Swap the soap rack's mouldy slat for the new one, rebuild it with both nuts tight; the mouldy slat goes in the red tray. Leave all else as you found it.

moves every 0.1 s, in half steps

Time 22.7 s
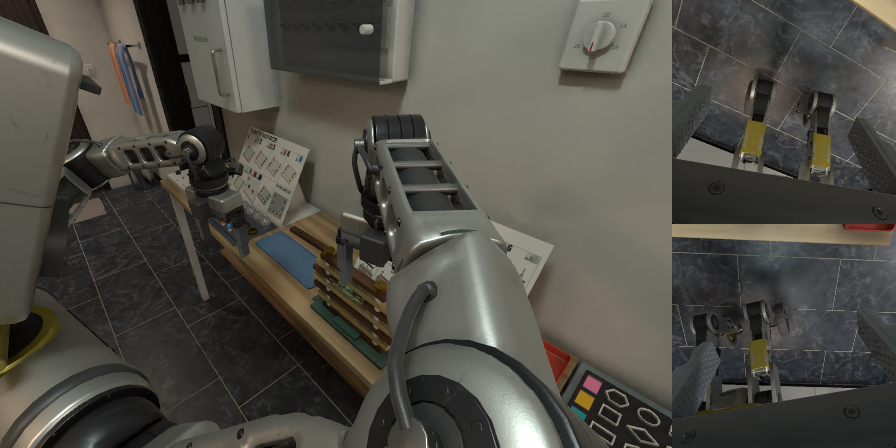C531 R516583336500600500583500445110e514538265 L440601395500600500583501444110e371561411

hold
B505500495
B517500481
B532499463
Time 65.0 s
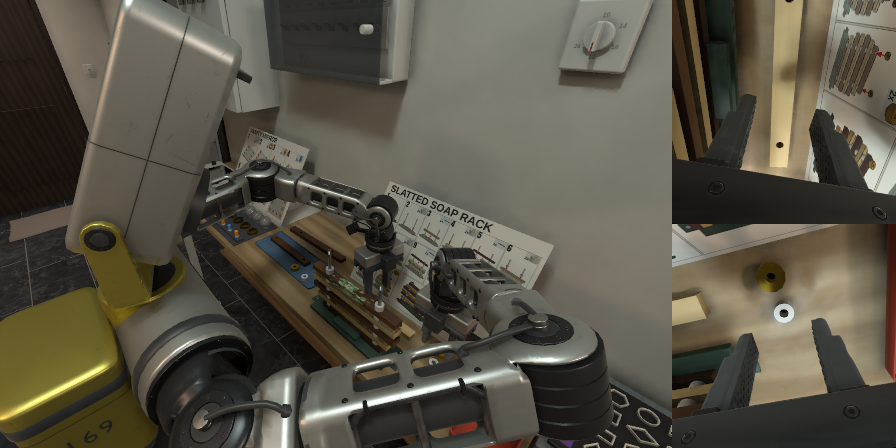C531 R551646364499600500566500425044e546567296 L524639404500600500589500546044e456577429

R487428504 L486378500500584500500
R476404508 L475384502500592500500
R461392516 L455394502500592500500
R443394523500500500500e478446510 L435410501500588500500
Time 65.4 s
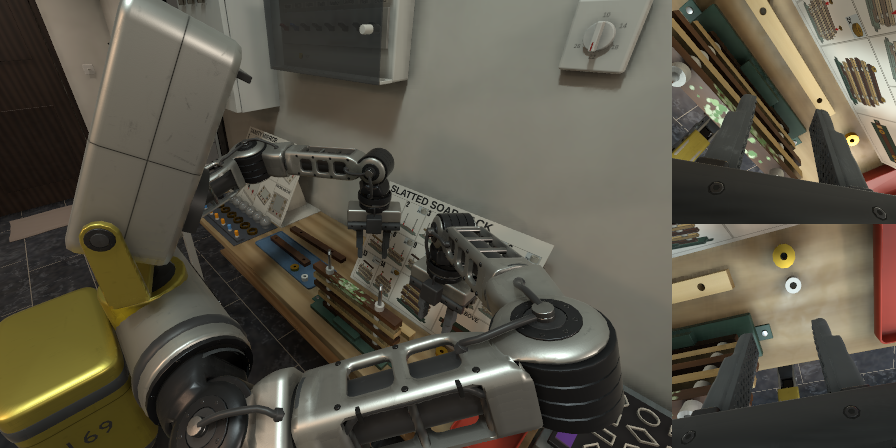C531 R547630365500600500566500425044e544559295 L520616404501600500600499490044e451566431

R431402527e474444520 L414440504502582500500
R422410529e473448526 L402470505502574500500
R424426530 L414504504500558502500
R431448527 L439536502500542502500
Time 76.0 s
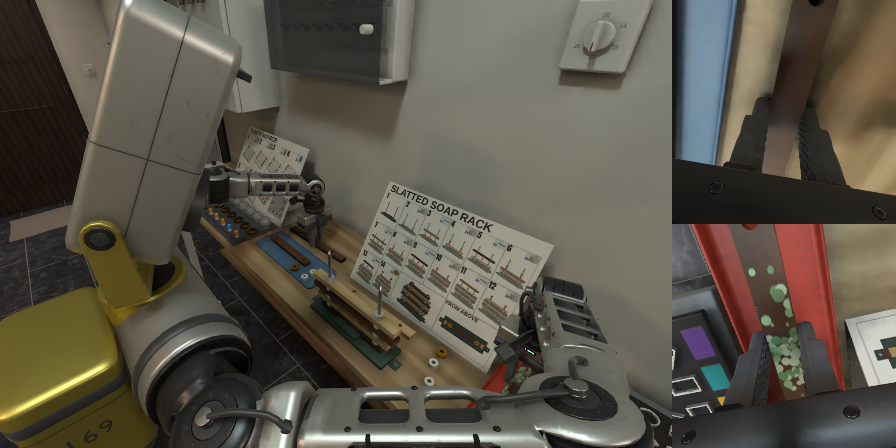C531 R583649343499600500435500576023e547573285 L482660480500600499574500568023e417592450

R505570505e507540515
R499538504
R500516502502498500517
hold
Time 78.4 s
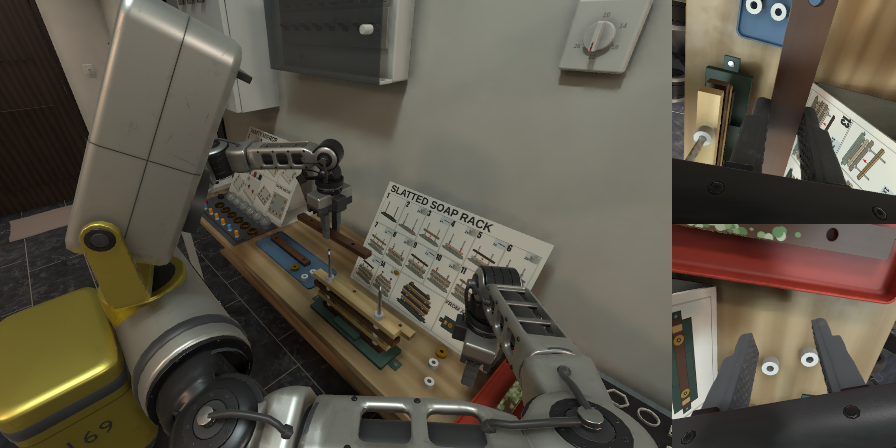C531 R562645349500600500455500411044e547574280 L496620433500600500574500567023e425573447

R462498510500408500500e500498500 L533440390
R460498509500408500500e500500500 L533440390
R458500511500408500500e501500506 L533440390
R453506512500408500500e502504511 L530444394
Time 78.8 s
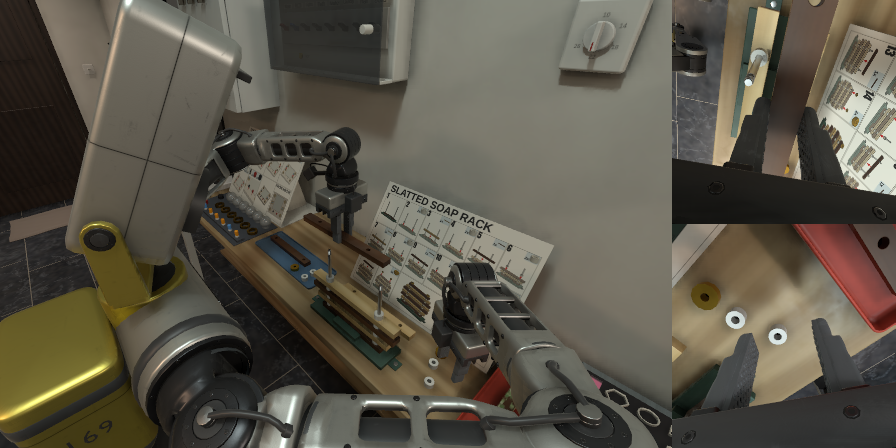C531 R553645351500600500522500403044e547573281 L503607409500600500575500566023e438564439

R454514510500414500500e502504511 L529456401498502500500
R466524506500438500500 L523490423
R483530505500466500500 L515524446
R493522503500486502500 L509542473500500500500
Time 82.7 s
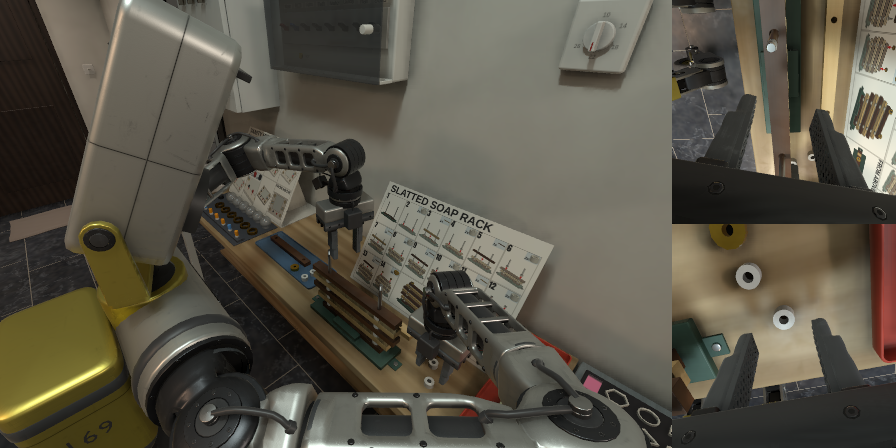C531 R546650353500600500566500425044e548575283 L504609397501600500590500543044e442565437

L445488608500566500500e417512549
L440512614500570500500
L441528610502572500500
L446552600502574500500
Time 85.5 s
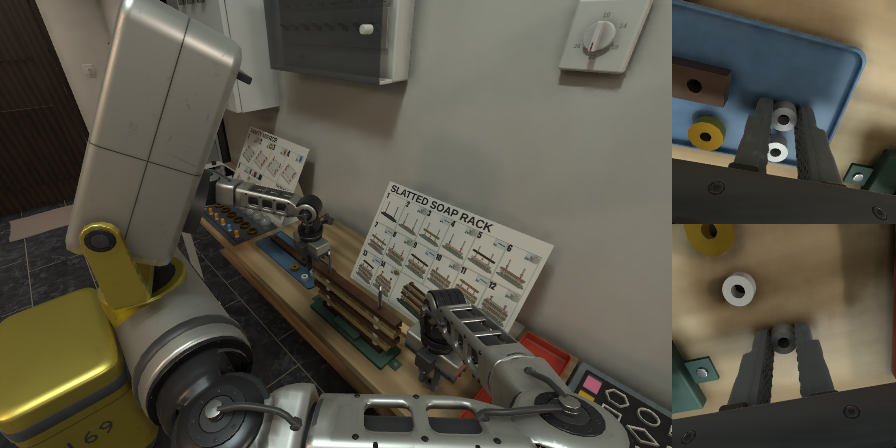C531 R546660353500600500566500425019e548580285 L482659440500600500566500425019e411593451

hold
hold
R500498500500500500494 L500500500500500500494
hold
R500500500
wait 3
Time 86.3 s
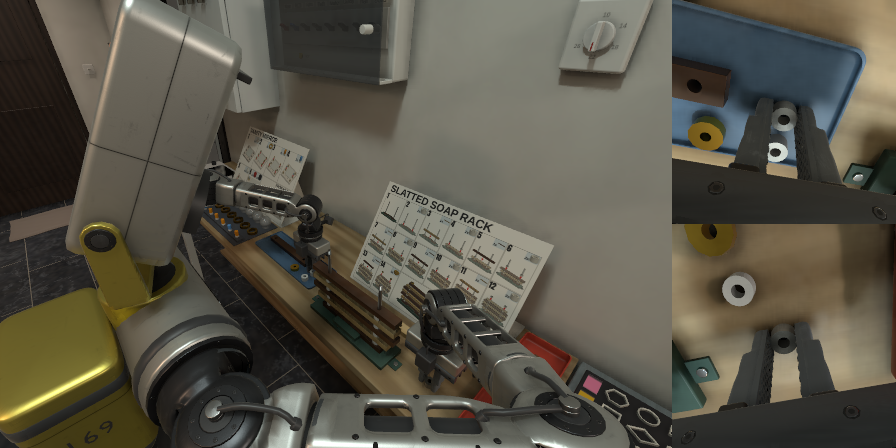C531 R546660353500600500566500425019e548580285 L482659440500600500566500425019e411593451

R500480500 L500480500
R500456500e497476491 L500458500
R500424500e494462485 L501424496
R498398502e493458485 L504398490
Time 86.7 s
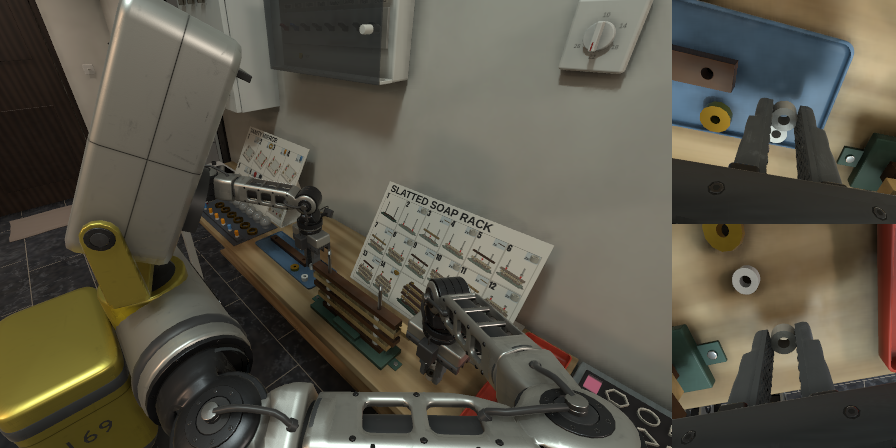C531 R546654353500600500566500425019e548576283 L482653440500600500566500425019e410590451

R493382507e491456490 L508384479
R485378514e491454503 L514382464
R476380522e489448514 L521388447
R464386532e489448531 L525396435
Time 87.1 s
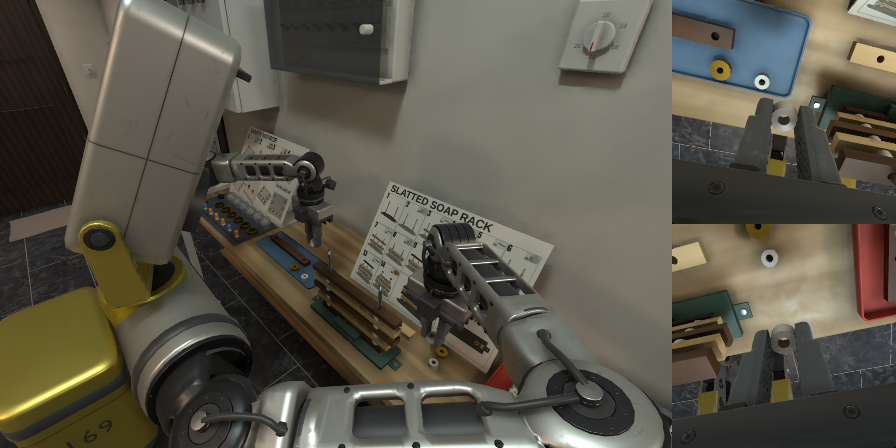C531 R543625356500600500566500425019e545565284 L485625433500600500566500425019e415579451

R449398546e486446546 L529406424
R438410556 L533414416
R431426561 L533426416e556438469
R433446560 L530440422e548442468
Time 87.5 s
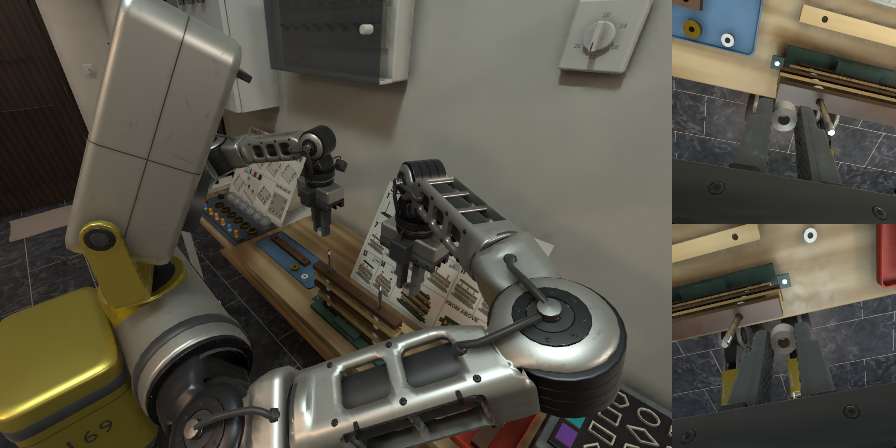C531 R530605367500600500566500425019e542554296 L491606415500600501566500425019e428568445

R447484548 L523476439e537470476
R464520534 L515516458498500500500e526500488
R481540519 L510538477e513512498
R493542507 L503540492
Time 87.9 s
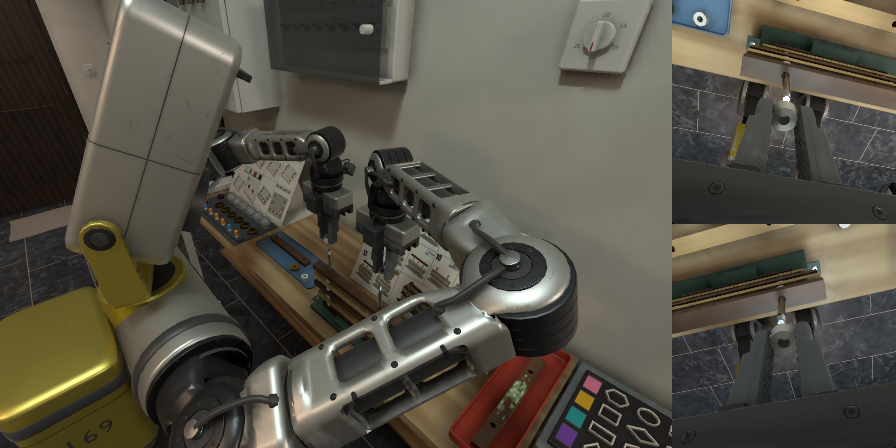C531 R521606375500600500566500425019e540552305 L495607405500600500566500425019e434565442

R500528502 L500526498
R500510500
hold
hold
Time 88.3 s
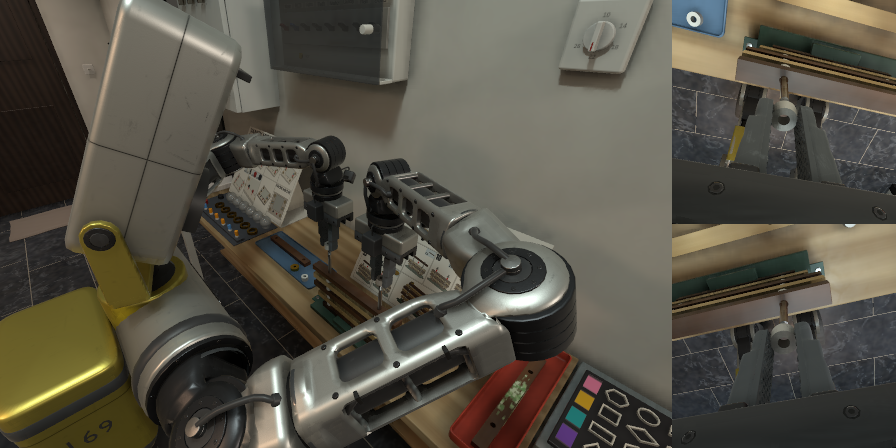C531 R521610375500600500566500425019e541554305 L495610405500600500566500425019e434566442

R500500500 L500502500
R498502500 L500504500
R498506500 L500506500
R500508500 L500508500
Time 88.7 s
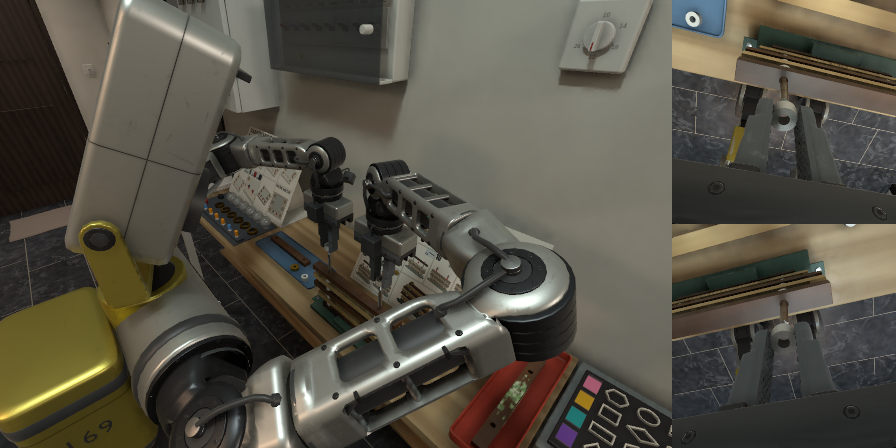C531 R521611375500600500566500425019e541554305 L495611405500600500566500425019e434567442

R500510500 L500510500
R500512500 L500512500
R500518500 L500518500
R500526500 L500526500
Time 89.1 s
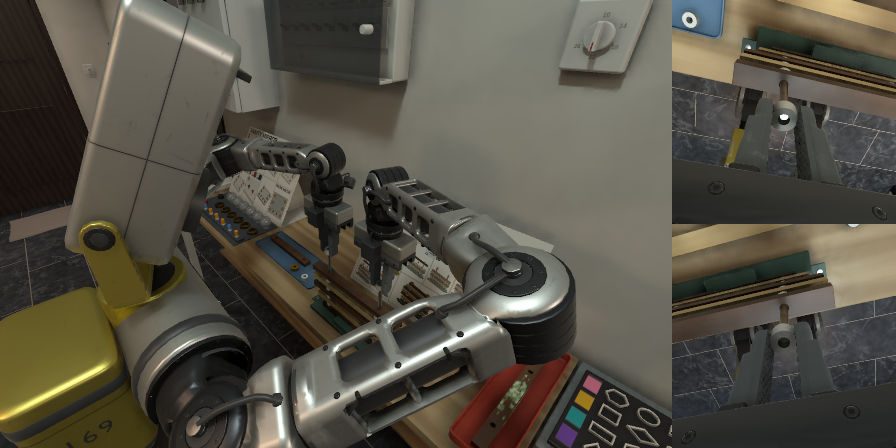C531 R521614375500600500566500425019e541556306 L495614405500600500566500425019e434568443

R500534500 L500534500
R500544500 L500544500
R500556500 L500558500
R498544500e506514503 L500546500
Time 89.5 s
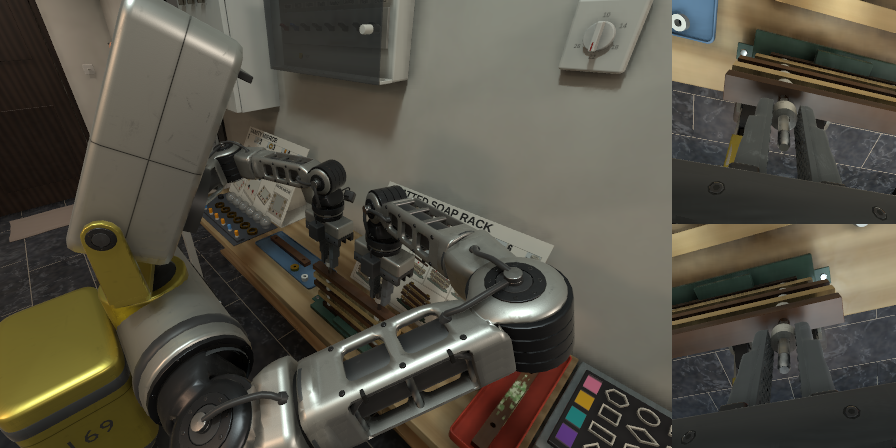C531 R521623375500600500566500425019e543560307 L495623405500600500566500425019e434573444

R498532500e504510503 L498532500
R500522500e502508502 L500522500
R500514500e502504500 L500514500
R500506500 L500506500
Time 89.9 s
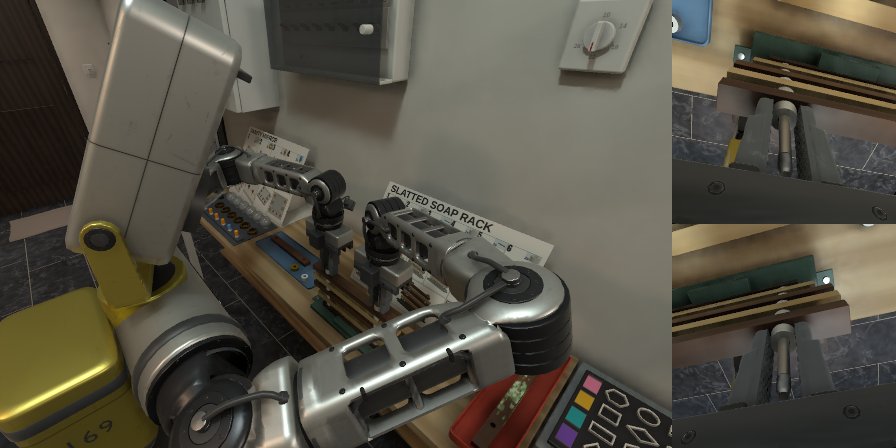C531 R521628375500600500566500425019e543561307 L495628405500600500566500425019e434575444

L500502500
hold
hold
R500500500500500500525 L500500500500500500525
hold
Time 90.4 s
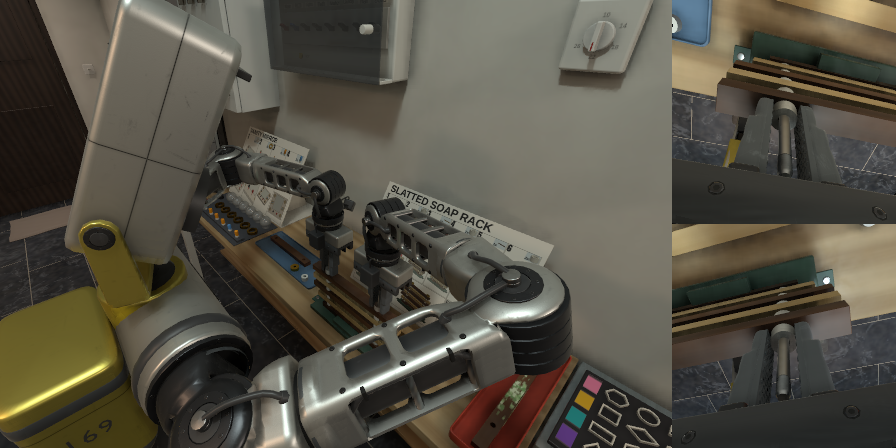C531 R521628375500600500566500425019e543561307 L495628405500600500566500425019e434575444

hold
hold
R500496500 L500496500
R500478500 L500482500
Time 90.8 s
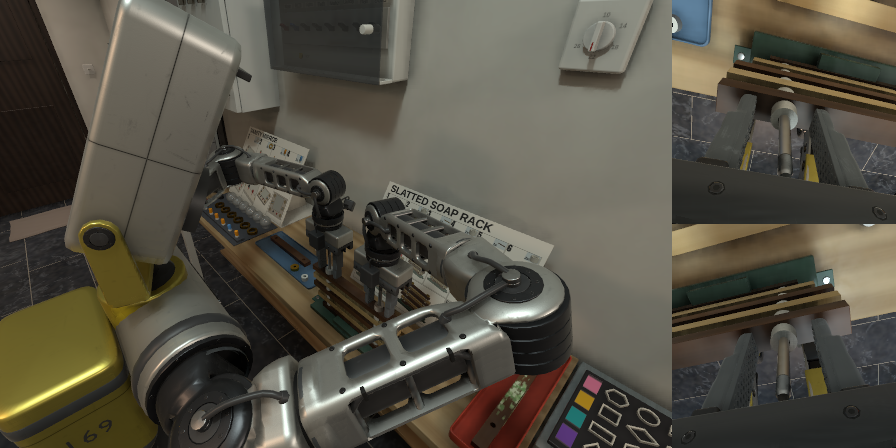C531 R521628375500600500566500425044e543561307 L495628405500600500566500425044e434575444

R500456500 L500460500
R500422500 L500430500500494500500
R504396499 L504408499500486500500
R517404493e487464482 L516414499500472500500
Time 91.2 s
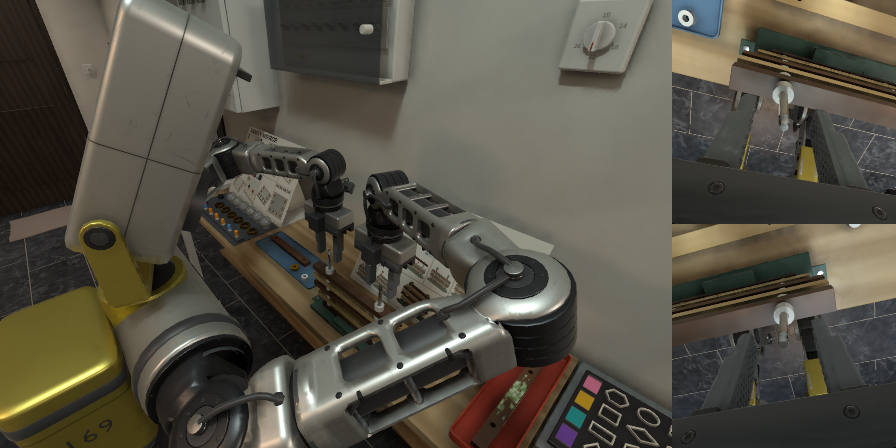C531 R521612375500600500566500425044e541555305 L495614405500600500569500428044e434569443

R537434486e492476476 L535436498500456500500
R563484478 L563470499500436502500
R582530471 L584500498500422502500
R589570467 L588528497500414500500e560494456
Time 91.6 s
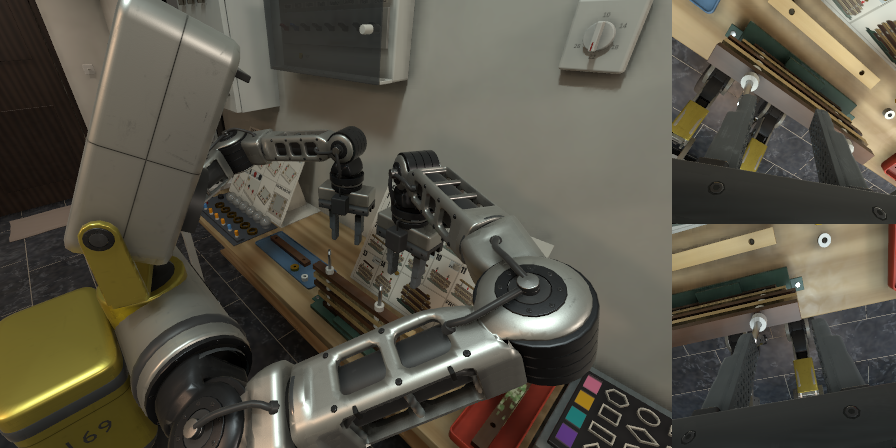C531 R534607370500600500566500425044e542556299 L507606405500600499594500465044e443564436

R584590470 L580548497502410500500e554506458
R567606475 L561568498502406498500
R550618482 L547588500500408498500
R530624489e513550496 L530602501500414498500
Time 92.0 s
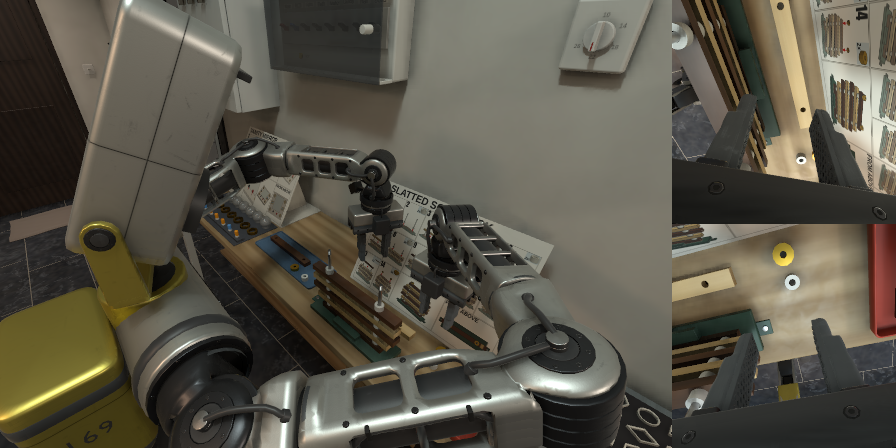C531 R549629365500600500566500425044e546567293 L521620404500600500595500533044e453568429

R517618493e510544504 L518602499500426500500
R509590497e507536507 L508580499500452500500
R502558500e503524505 L502554498500478498500
R500528500e501512504 L500526500
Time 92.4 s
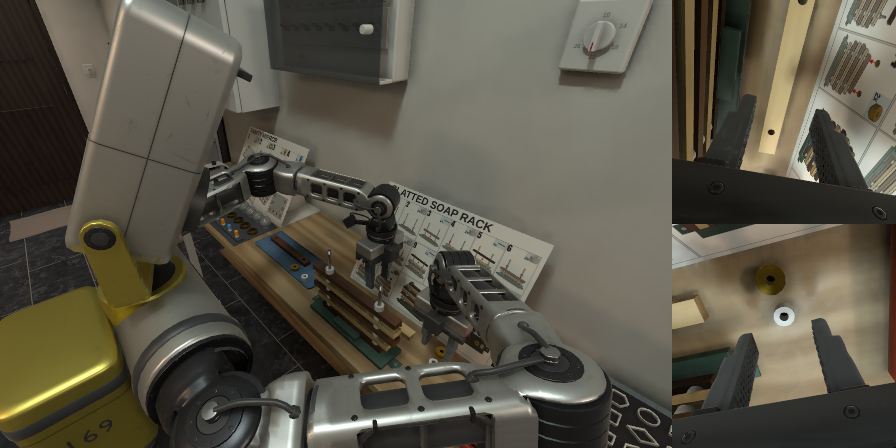C531 R551649364500600500566500425044e548575294 L524637404500600500576500565044e456575428

Re500504498
hold
hold
L500520500
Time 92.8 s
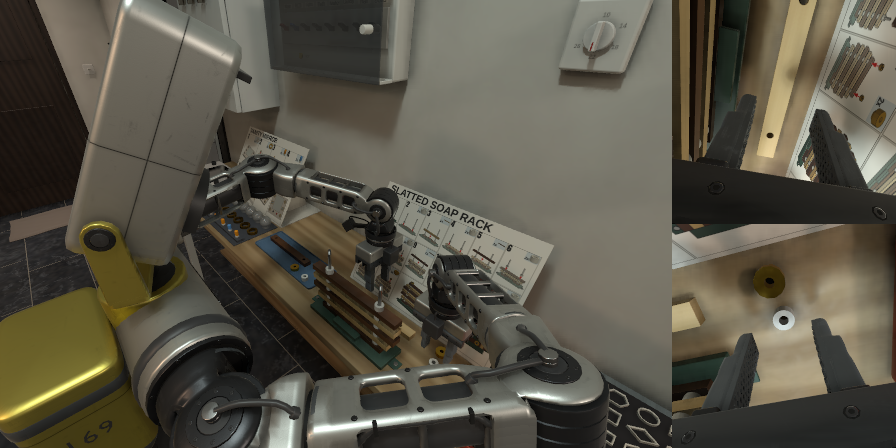C531 R551650364500600500566500425044e548576294 L524638404500600500575500566044e456576428

L500544500
L500570500
L500582500500502500500
L500578500
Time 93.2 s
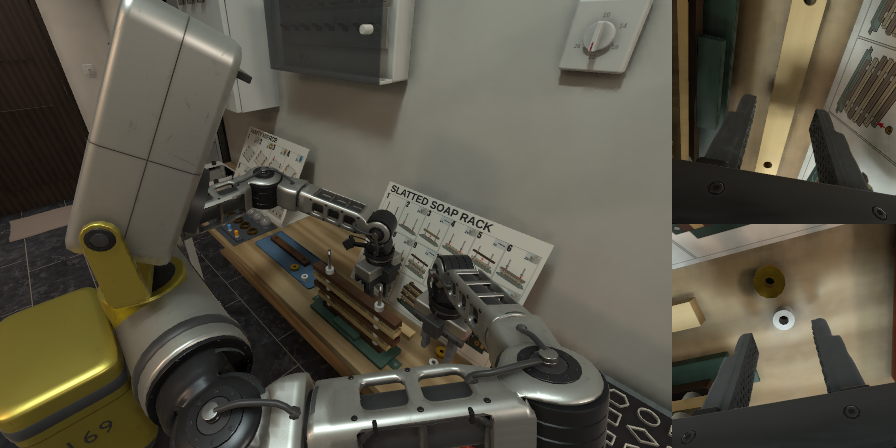C531 R551650364500600500566500425044e548576294 L524653404500600500576500565044e457583428

L500562500
L500538500
L500516500
hold
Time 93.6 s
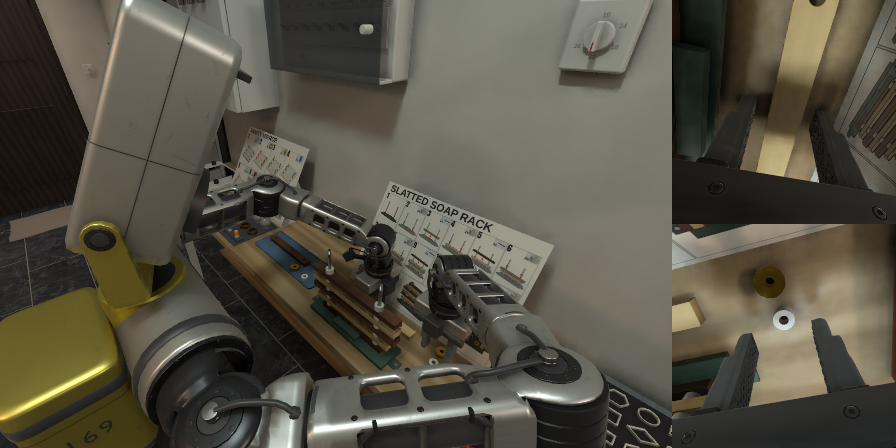C531 R551650364500600500566500425044e548576294 L524660404500600500576500565044e458588427

L500500500
L500500500500500500474
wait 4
L500500500500500500494
hold
hold
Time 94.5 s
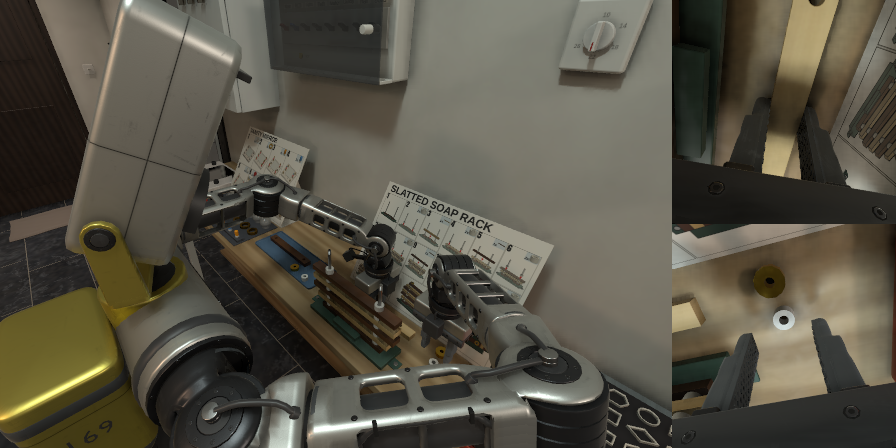C531 R551650364500600500566500425044e548576294 L524660404500600500576500565023e458588427

L500480500
L500456500
L500422500
L497396495
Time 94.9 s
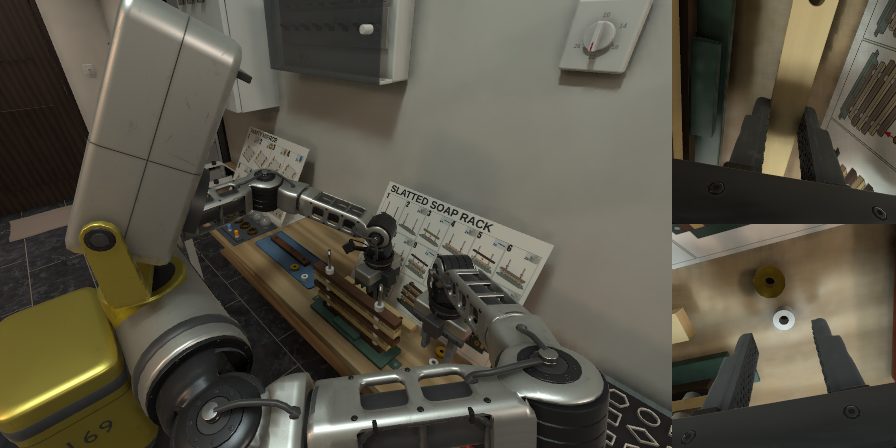C531 R551650364500600500566500425044e548576294 L524654404500600500576500565023e457583428

L491378492
L484376485
L477376480
L470378473500498502500e480432497
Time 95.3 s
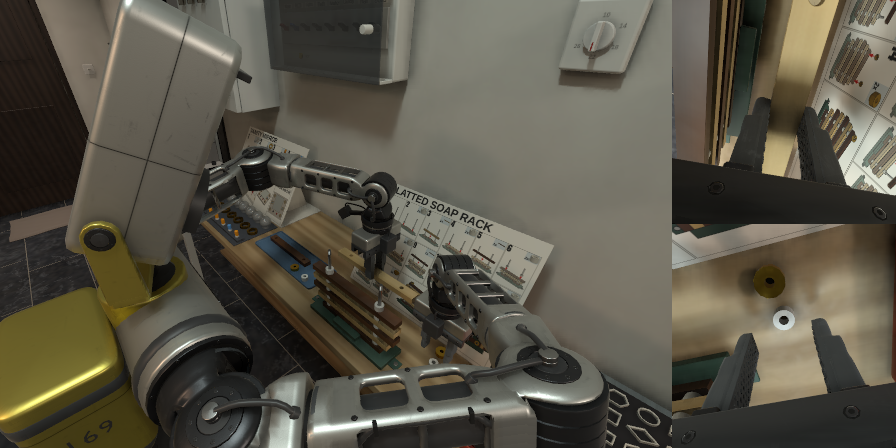C531 R551650364500600500566500425044e548576294 L521625401501600500576499565023e454569429

L463384467e479432494
L459392465
L461416467
L465448470
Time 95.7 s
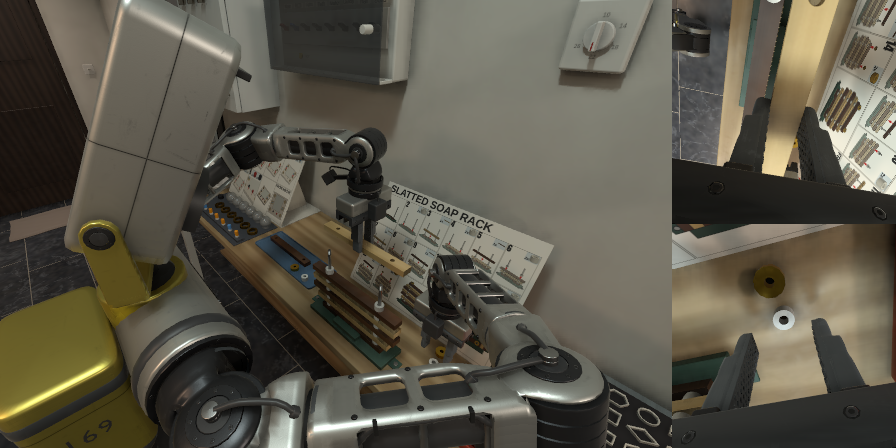C531 R551650364500600500566500425044e548575294 L512602394500600501576500566023e449556428

L474498475
L483540483
L491556492
L498546500
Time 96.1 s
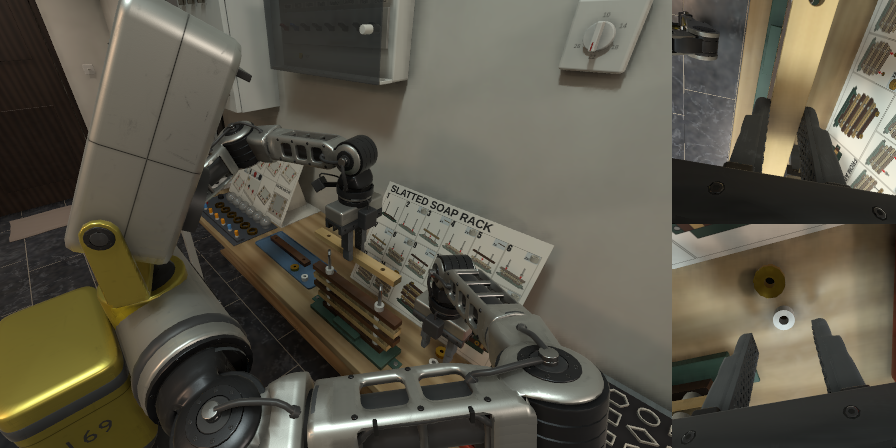C531 R551650364500600500566500425044e548575294 L508607390500600500575500566023e448558430

L500526500
L500510500
hold
hold
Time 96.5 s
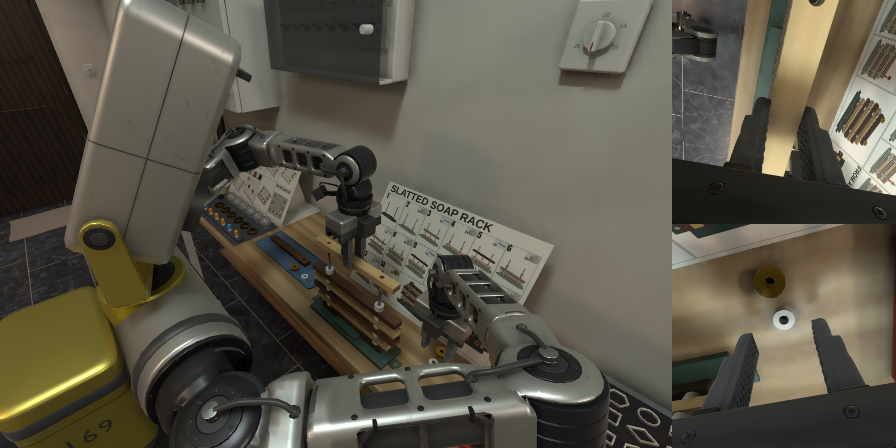C531 R551650364500600500566500425044e548575294 L508610390500600500575500566023e448560430

hold
L500502500
L500506500
L500508500
L500508500
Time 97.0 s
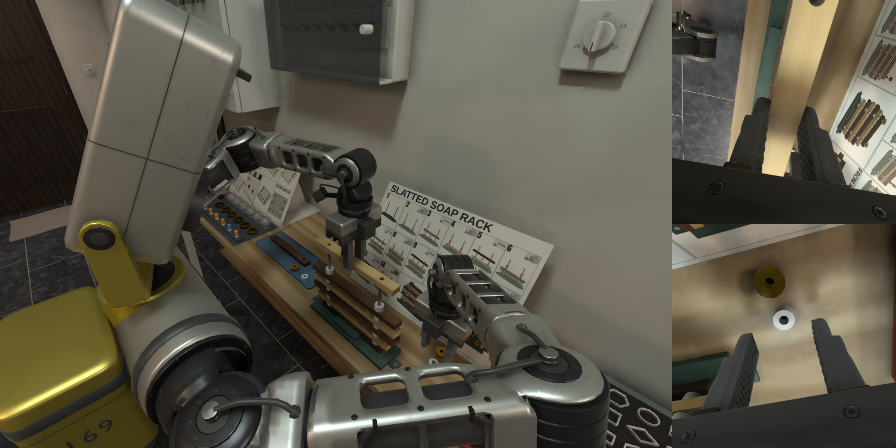C531 R551650364500600500566500425044e548575294 L508611390500600500575500566023e448560431

L500512500
L500518500
L500526500
L500542500
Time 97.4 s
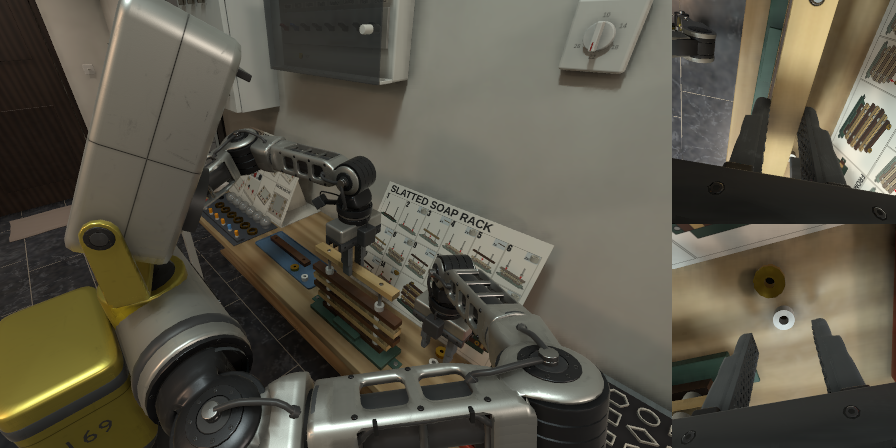C531 R551650364500600500566500425044e548575294 L508616390500600500575500566023e449562431

L500556500
R500502500 L500552500
L500532500
L500516500
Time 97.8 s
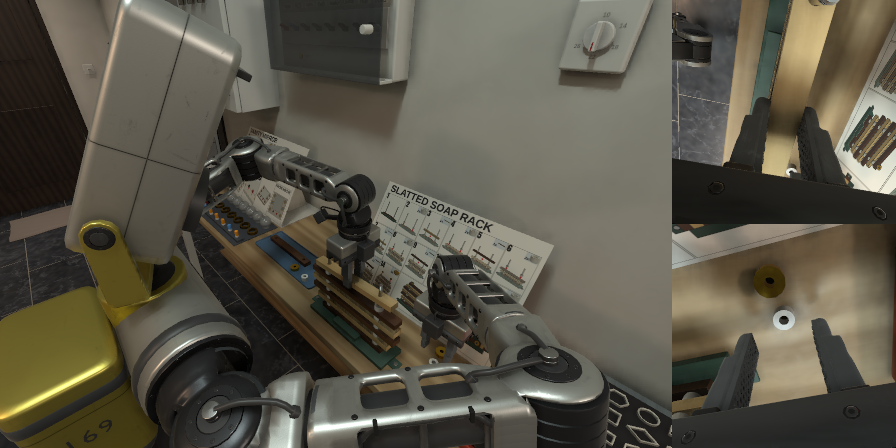C531 R551650364500600500566500425044e548576294 L508624390499600501575500566023e450566432

L500510500
hold
hold
hold
L500502500498500498521
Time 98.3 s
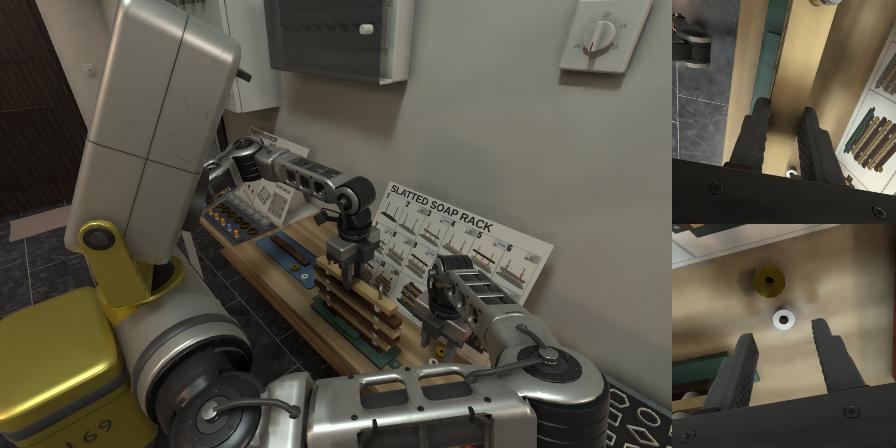C531 R551650364500600500566500425044e548576294 L508625390499600501576500566023e450567432

hold
hold
hold
L500490498
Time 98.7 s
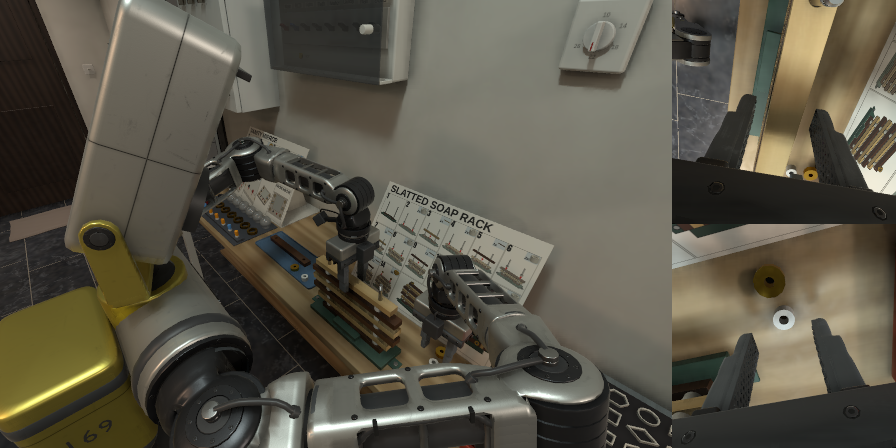C531 R551650364500600500566500425044e548576294 L508625390500600500575500566044e449567432

L500474500
L497450504500508500500
L492424511500522500500
L481422525500534500500
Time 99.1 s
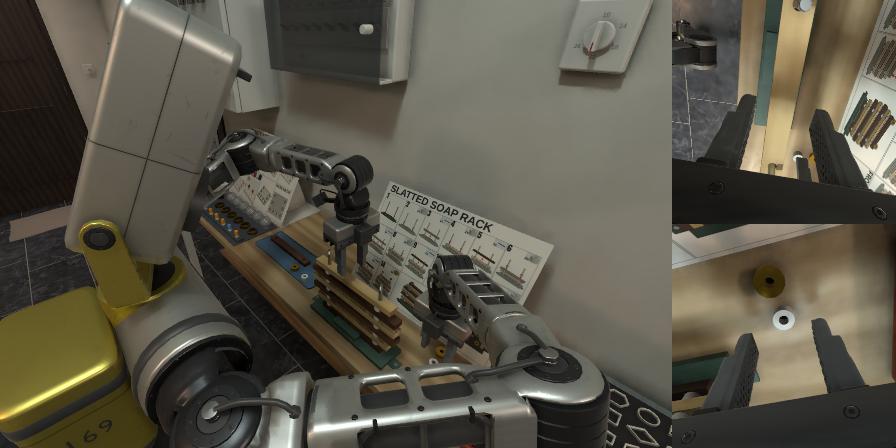C531 R551650364500600500566500425044e548575294 L507615391500600500580500560044e448563432

L468444545500540500500e457480523
L452478565500548502500e441498539
L441506583500560500500
L434528592500570500500
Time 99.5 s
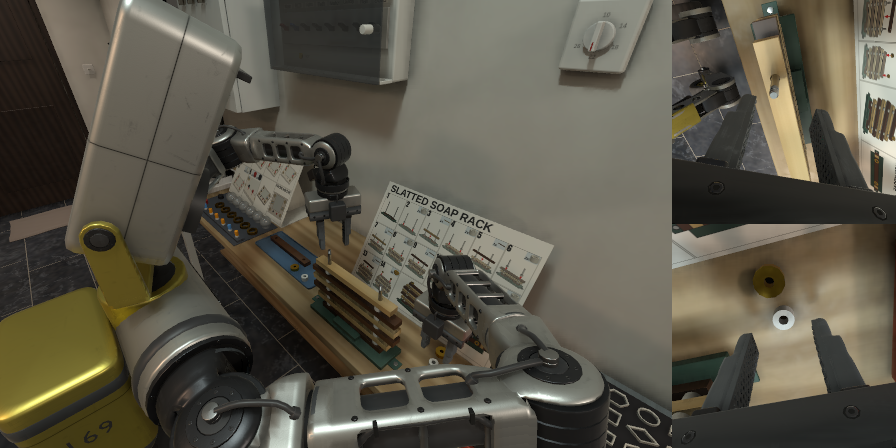C531 R551650364500600500566500425044e548576294 L496609407501600500598499520044e435562440

L431538594500574500500
L434546588500576500500
L439560583502578500500
L447576574502574500500e430542520
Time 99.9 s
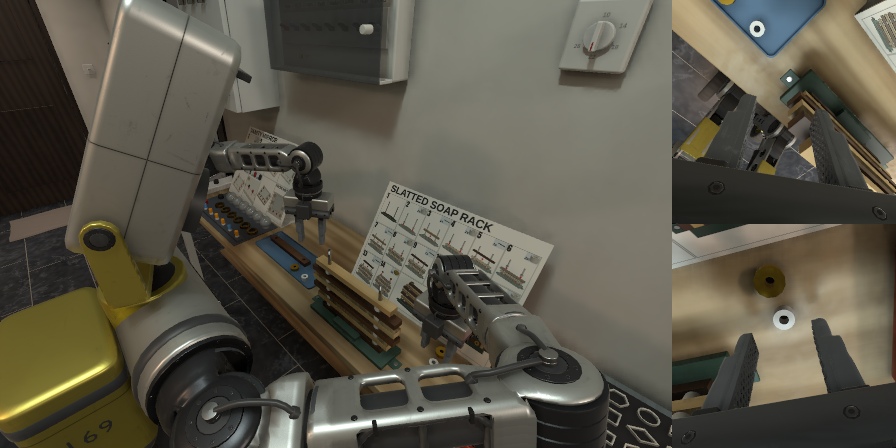C531 R551650364500600500566500425044e548576294 L483619424501600500596499471044e416573449

L457592562502570502500
L468602545502562500500
L479606529500552500500
L487590516500536500500
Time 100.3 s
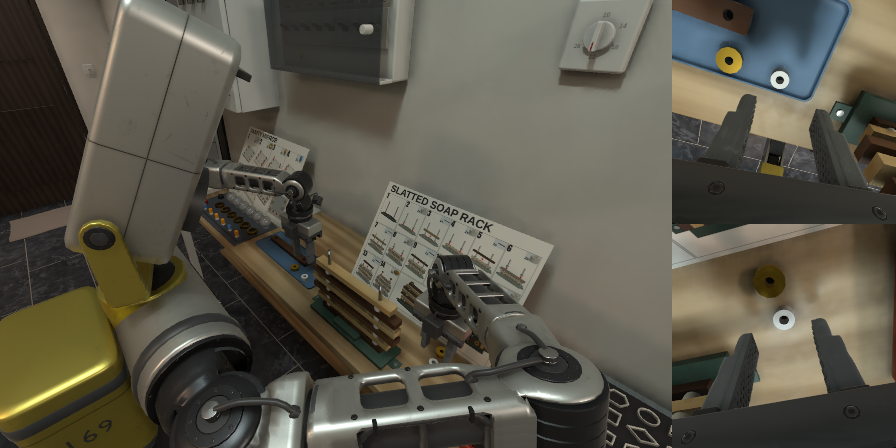C531 R551650364500600500566500425044e548576294 L476643434500600499570500429044e406583452

L495564507500520500500
L500536502
hold
hold
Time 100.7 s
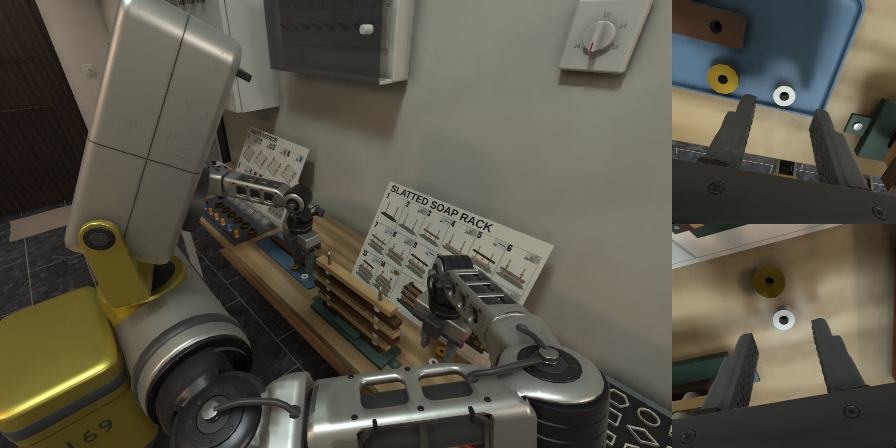C531 R551650364500600500566500425044e548576294 L476649435500600500566500425044e405587452

hold
hold
R500516500 L500516500
R500532500 L500534500
R500544500 L500544502
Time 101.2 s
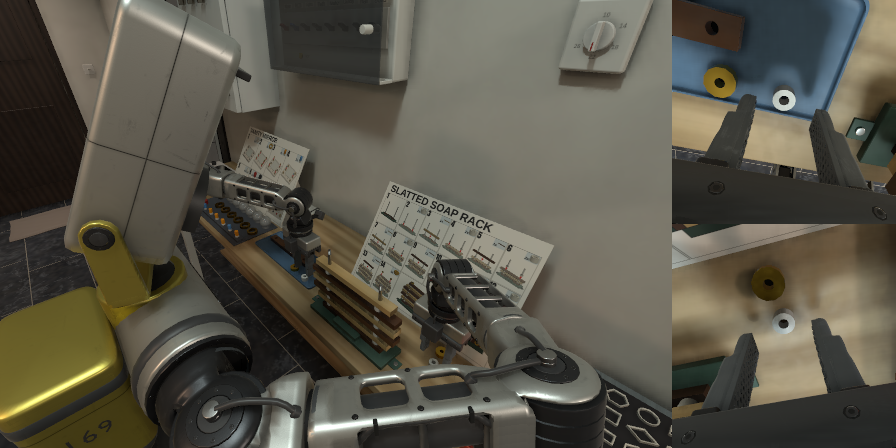C531 R551654364500600500566500425044e548577295 L475653435500600500566500425044e406588452

R500544502 L500542502
R500530500 L500530500
R500512500 L500514500
R500504500 L500504500
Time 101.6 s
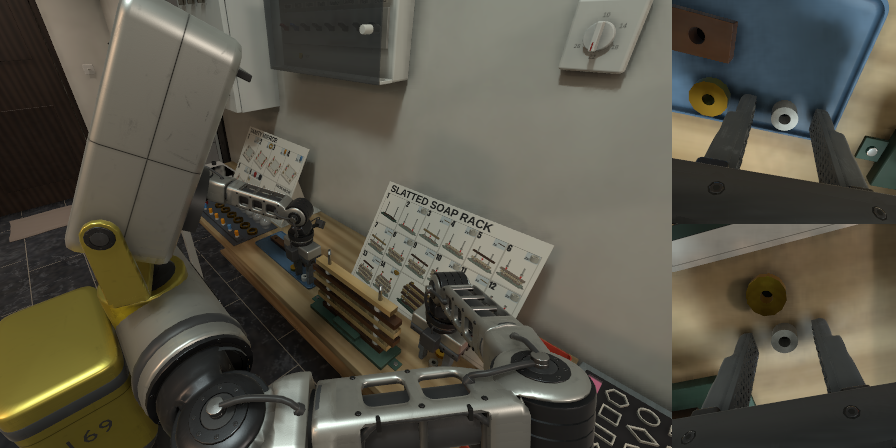C531 R551660364500600500566500425044e548580296 L476659435500600500566500425044e406591452

hold
hold
R500498500500500500470 L500500500500502500470
hold
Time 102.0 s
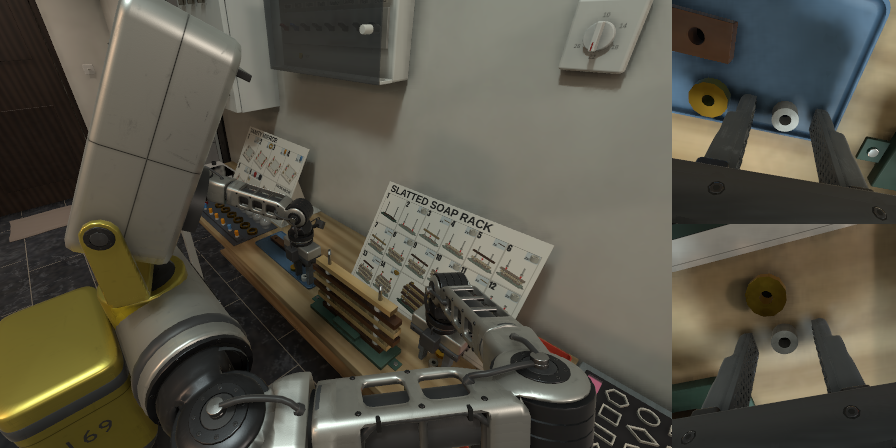C531 R551660364500600500566500425039e548580296 L476659435500600500566500425039e406591452

hold
hold
hold
R500500500500500500494 L500498498500500500494
hold
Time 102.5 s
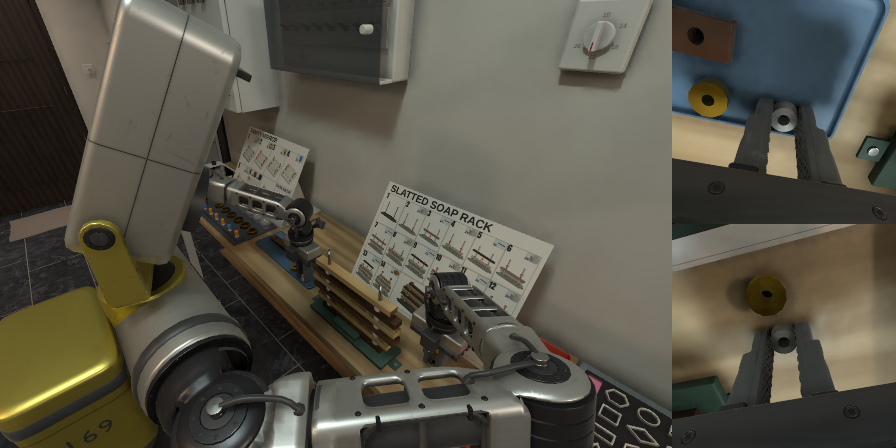C531 R551660364500600500566500425019e548580296 L476659435500600500566500425019e406591452

L500500500
hold
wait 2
R500482500 L500482500
R500458500 L500458500e498476502
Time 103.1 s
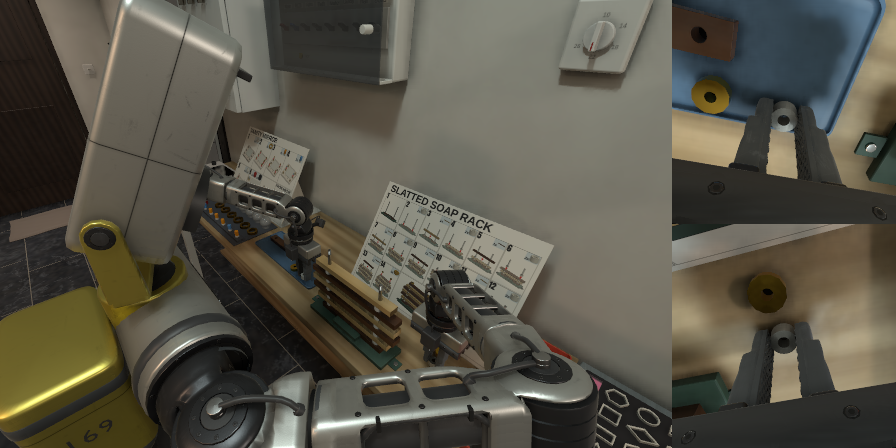C531 R551658364500600500566500425019e548580296 L476657435500600500566499424019e406590452

R500424500 L503424496
R498398500e494454485 L505400493
R491382503e491446490 L513386482
R483380505e489446494 L520384469
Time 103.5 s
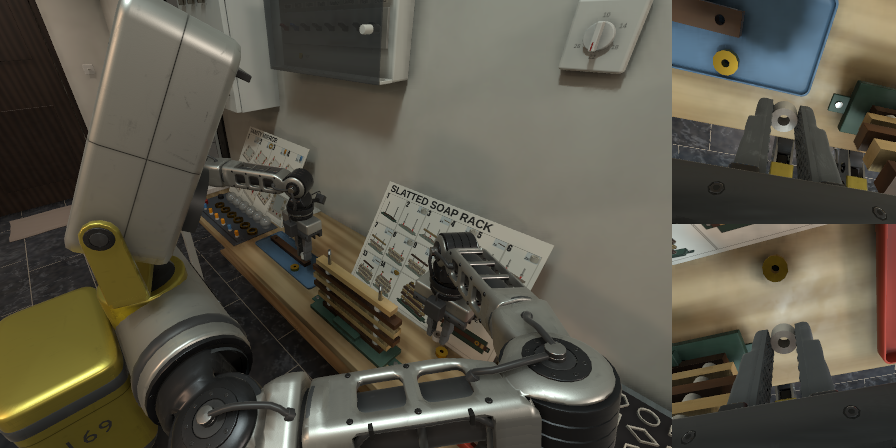C531 R550635364500600500566500425019e547571293 L477635432501600500566500425019e407581452

R472380511500500502500e487448504 L530388456
R457384517e484446509 L536394445
R439396524 L544404434
R424410528 L547414427
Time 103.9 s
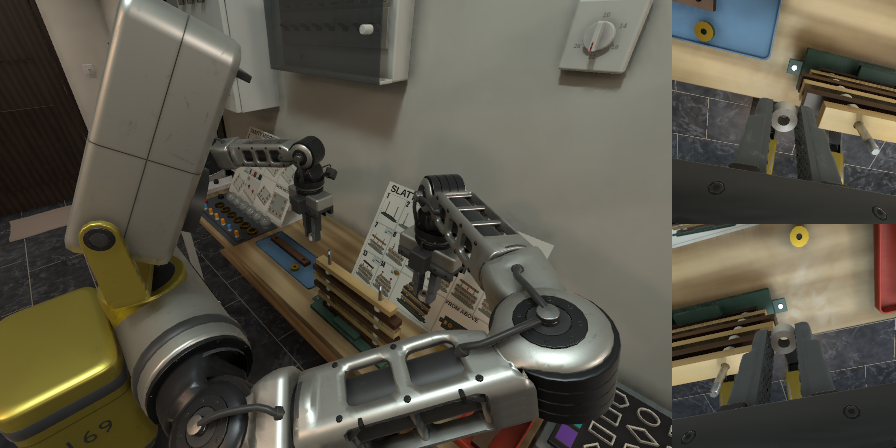C531 R539611369500600500566500425019e544559295 L486612420500600500566500425019e418571449

R418428531 L547424429
R420446531 L542440434
R435484525 L533478449
R455520517 L524514464
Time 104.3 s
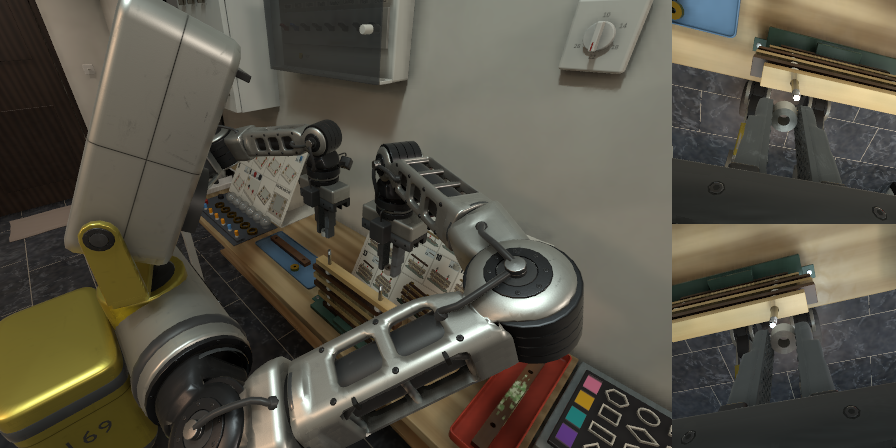C531 R523603374500600500566500425019e540552303 L494603407500600500566500425019e432563442

R476540510e500506512 L514538480
R491540505 L505540493e504512503
R500524502 L500526500
hold
